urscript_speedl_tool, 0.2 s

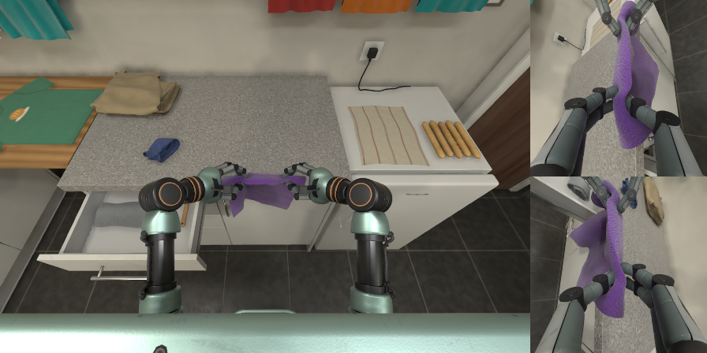R 68 558 366, -62 56 56, 0 -71 71, 4, tips 0 -11 146, 12 9 148, -12 11 147. L -68 557 367, 61 56 56, 0 71 -71, 5, tips 0 13 145, 12 -8 148, -12 -11 147. Base. Head 0 56. Camera 829, 0 83 56, 100 0 0

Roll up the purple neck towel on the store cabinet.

speedl(in_tool([-0.030, -0.032, 0.038, 0.04, -0.01, 0.05]), a=5) # right
rq_move(255) # right
set_thumb([0.000, 0.000, 0.000]) # right
set_index([0.000, 0.000, 0.000]) # right
set_middle([0.000, 0.000, 0.000]) # right
speedl(in_tool([-0.029, 0.034, 0.036, -0.04, -0.06, -0.04]), a=5) # left
rq_move(255) # left
set_thumb([0.000, 0.000, 0.000]) # left
set_index([0.000, 0.000, 0.000]) # left
set_middle([0.000, 0.000, 0.000]) # left
set_base([0.000, 0.000, 0.00])
set_head([0.00, 0.00])
